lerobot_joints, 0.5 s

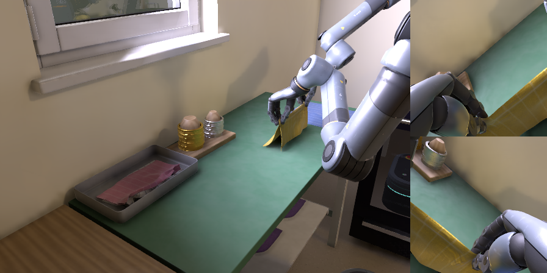R joints 89 80 -112 122 -139 41 -97, 479 -208 889, 0 -1 -100, 100 9 -1, 0, tips 13 45 123, 24 55 124, 6 59 126, -13 51 121. L joints 16 13 -53 112 -11 -90 58, 477 -16 887, 1 0 -100, -100 1 -1, 0, tips 15 -44 123, 24 -56 124, 6 -55 125, -13 -50 121. Torso joints 689. Base. Camera -11 978 1344, 58 -69 -43, -77 -63 -3
{"right_j1.pos": 88.9, "right_j2.pos": 80.2, "right_j3.pos": -111.8, "right_j4.pos": 121.7, "right_j5.pos": -138.5, "right_j6.pos": 41.3, "right_j7.pos": -97.4, "right_grip.pos": 0, "right_thumb_x.pos": 13.4, "right_thumb_y.pos": 44.9, "right_thumb_z.pos": 123.1, "right_index_x.pos": 24.2, "right_index_y.pos": 55.0, "right_index_z.pos": 123.6, "right_middle_x.pos": 5.6, "right_middle_y.pos": 58.6, "right_middle_z.pos": 125.5, "right_ring_x.pos": -12.9, "right_ring_y.pos": 50.6, "right_ring_z.pos": 121.1, "left_j1.pos": 16.3, "left_j2.pos": 13.3, "left_j3.pos": -52.9, "left_j4.pos": 112.1, "left_j5.pos": -10.9, "left_j6.pos": -90.4, "left_j7.pos": 57.6, "left_grip.pos": 0, "left_thumb_x.pos": 15.3, "left_thumb_y.pos": -44.1, "left_thumb_z.pos": 123.2, "left_index_x.pos": 24.3, "left_index_y.pos": -55.7, "left_index_z.pos": 124.0, "left_middle_x.pos": 5.6, "left_middle_y.pos": -55.2, "left_middle_z.pos": 124.8, "left_ring_x.pos": -12.8, "left_ring_y.pos": -49.9, "left_ring_z.pos": 121.4, "t1.pos": 689.2, "forward.pos": 0.0, "left.pos": 0.0, "turn_left.pos": 0.0}

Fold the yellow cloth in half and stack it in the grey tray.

{"right_j1.pos": 95.7, "right_j2.pos": 82.4, "right_j3.pos": -107.8, "right_j4.pos": 126.6, "right_j5.pos": -133.0, "right_j6.pos": 47.1, "right_j7.pos": -98.3, "right_grip.pos": 0, "right_thumb_x.pos": 23.3, "right_thumb_y.pos": 83.4, "right_thumb_z.pos": 100.1, "right_index_x.pos": 22.5, "right_index_y.pos": 35.2, "right_index_z.pos": 113.5, "right_middle_x.pos": 5.6, "right_middle_y.pos": 43.5, "right_middle_z.pos": 118.3, "right_ring_x.pos": -12.9, "right_ring_y.pos": 50.6, "right_ring_z.pos": 121.2, "left_j1.pos": 18.2, "left_j2.pos": 14.6, "left_j3.pos": -47.2, "left_j4.pos": 121.2, "left_j5.pos": -9.0, "left_j6.pos": -96.3, "left_j7.pos": 51.3, "left_grip.pos": 0, "left_thumb_x.pos": 22.9, "left_thumb_y.pos": -82.1, "left_thumb_z.pos": 100.3, "left_index_x.pos": 22.5, "left_index_y.pos": -34.3, "left_index_z.pos": 113.6, "left_middle_x.pos": 5.6, "left_middle_y.pos": -41.7, "left_middle_z.pos": 117.6, "left_ring_x.pos": -12.4, "left_ring_y.pos": -50.5, "left_ring_z.pos": 121.3, "t1.pos": 689.1, "forward.pos": -0.1, "left.pos": 0.0, "turn_left.pos": 0.0}
